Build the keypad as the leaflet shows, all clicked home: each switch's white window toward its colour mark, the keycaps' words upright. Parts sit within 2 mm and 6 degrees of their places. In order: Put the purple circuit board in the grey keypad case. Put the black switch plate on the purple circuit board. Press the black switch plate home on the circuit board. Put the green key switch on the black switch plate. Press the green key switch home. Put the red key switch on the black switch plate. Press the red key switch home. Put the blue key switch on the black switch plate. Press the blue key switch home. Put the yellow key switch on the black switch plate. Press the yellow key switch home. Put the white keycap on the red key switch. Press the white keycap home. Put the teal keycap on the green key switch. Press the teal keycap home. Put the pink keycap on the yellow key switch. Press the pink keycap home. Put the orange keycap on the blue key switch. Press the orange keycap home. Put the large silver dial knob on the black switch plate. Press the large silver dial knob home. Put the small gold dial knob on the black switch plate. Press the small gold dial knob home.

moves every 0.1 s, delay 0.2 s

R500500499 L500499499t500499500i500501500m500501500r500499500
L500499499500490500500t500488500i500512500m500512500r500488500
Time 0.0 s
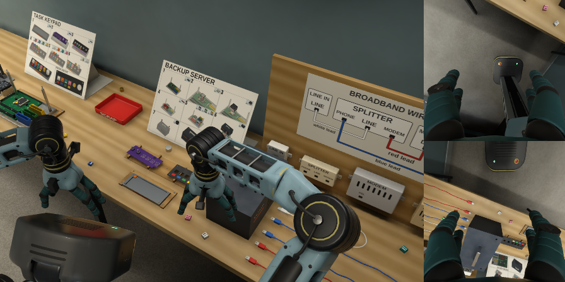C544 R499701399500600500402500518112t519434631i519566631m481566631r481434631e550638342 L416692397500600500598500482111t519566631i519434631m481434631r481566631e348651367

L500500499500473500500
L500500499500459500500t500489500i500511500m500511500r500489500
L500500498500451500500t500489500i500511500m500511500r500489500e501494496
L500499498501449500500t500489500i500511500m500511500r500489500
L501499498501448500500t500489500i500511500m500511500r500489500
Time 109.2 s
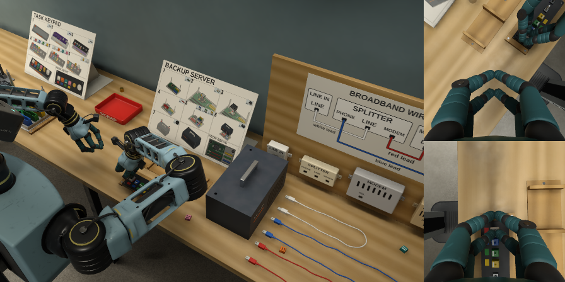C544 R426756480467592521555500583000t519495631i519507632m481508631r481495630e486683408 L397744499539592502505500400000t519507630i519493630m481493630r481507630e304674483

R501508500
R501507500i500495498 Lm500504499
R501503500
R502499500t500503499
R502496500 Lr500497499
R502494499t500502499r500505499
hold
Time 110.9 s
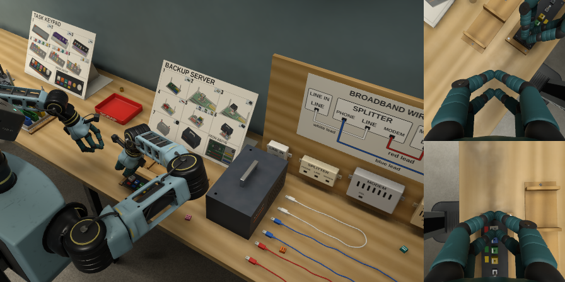C544 R427753480467592522555500583000t519494631i519507631m481508631r481496630e487682408 L397744500539592502505500400000t519507630i519493630m481494631r481507630e303674483

R514452479501521502500t500483501i500516501m500513501r500484501
R520446469503534503500t500488500
R523444463504545503500t500495500i500506500m500506500e522455452
R524445461505552503500m500502500r500497500
R523446462506555503500t500501500
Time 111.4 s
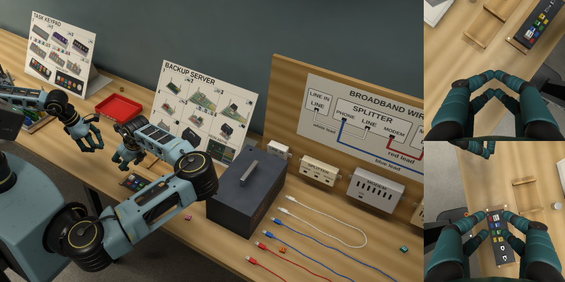C544 R432736474472591532575500566029t519477631i519522631m481520631r481481631e493672400 L397744500539592502505500400000t519507630i519493630m481494631r481507630e303674483

R522449463506557502500i500499500
R521450464506558501500
R522450465506558499500t500501500e488461482
R522448465506558498500e482459488
R522448465506555497500t500501500i500499500e479459490
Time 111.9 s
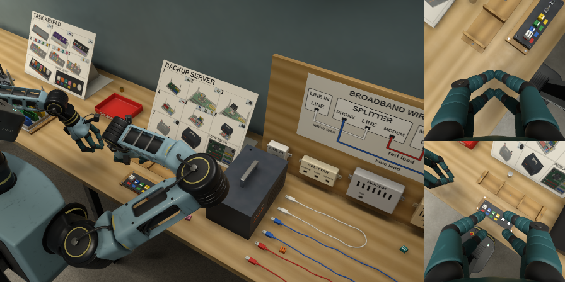C544 R442714459502587550600501494028t519478631i519522631m481521631r481479631e497656382 L397744500539592502505500400000t519507630i519493630m481494631r481507630e304674483

R522448465505551496500
R521452468504543496500
R519457471502534496500
R514468478501523497500
R509480486500513498500
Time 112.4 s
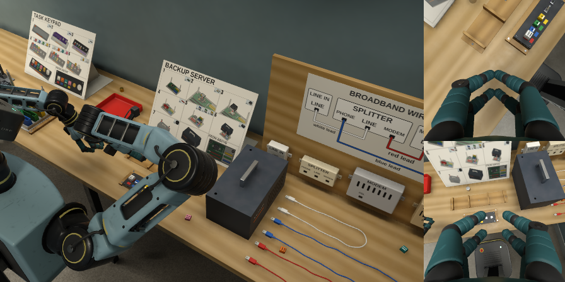C544 R452693446539582542572501430026t519479631i519521631m481521631r481479631e491641376 L397744500539592502505500400000t519507630i519493630m481494631r481507630e304674483

hold
hold
hold
R500500499500501500500
hold
